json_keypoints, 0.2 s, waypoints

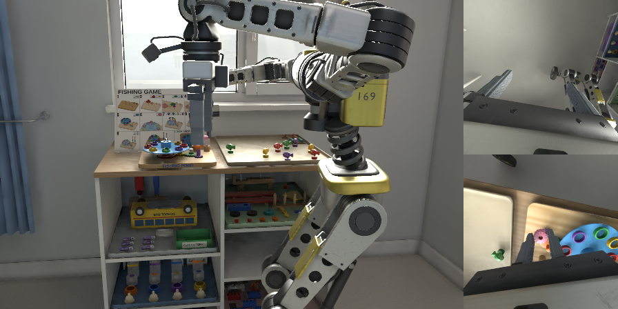R 417 -393 876, -1 1 -100, 81 59 -1, 27. L 309 465 1061, 0 0 -100, 0 -100 0, 110. Base. Camera 214 1172 1197, 6 -97 -24, -100 -6 1
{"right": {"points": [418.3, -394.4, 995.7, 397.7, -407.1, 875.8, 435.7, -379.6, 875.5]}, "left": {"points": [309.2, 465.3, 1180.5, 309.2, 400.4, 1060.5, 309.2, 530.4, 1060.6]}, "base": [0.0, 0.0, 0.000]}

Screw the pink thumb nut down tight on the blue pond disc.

{"right": {"points": [527.9, -406.9, 1015.7, 512.3, -420.1, 895.6, 543.2, -392.6, 895.7]}, "left": {"points": [308.3, 466.4, 1180.7, 308.3, 401.5, 1060.6, 308.3, 531.5, 1060.7]}}
